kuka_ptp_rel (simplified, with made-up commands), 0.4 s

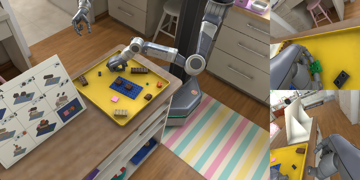R joints 83 103 -117 93 6 25 150, 520 -332 165, 21 79 -57, 97 -25 0, 23, tips 15 20 125, 15 73 125, 7 44 74, -10 41 66, -22 39 59. L joints 11 55 -77 80 46 -58 14, 495 -111 -1, 0 -1 -100, -61 79 -1, 16, tips 17 -25 106, 17 -67 107, 6 -44 72, -10 -40 64, -21 -39 58. Torso joints 429. Base. Camera 1109 572 916, -49 -42 -77, -68 73 3

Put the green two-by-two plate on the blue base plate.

R: GRIP(23.2)
L: PTP_REL {A1 0.09, A2 0.71, A3 0.58, A4 0.90, A5 0.32, A6 -1.30, A7 0.49}
L: GRIP(0.7)
L: SET_thumb({thumb_x 1.1, thumb_y -1.6, thumb_z -0.1})
L: SET_index({index_x 0.5, index_y 1.0, index_z -0.1})
L: SET_middle({middle_x 0.0, middle_y -0.1, middle_z -4.1})
L: SET_ring({ring_x 0.1, ring_y 0.0, ring_z -3.9})
L: SET_little({little_x 0.2, little_y -0.5, little_z -3.2})
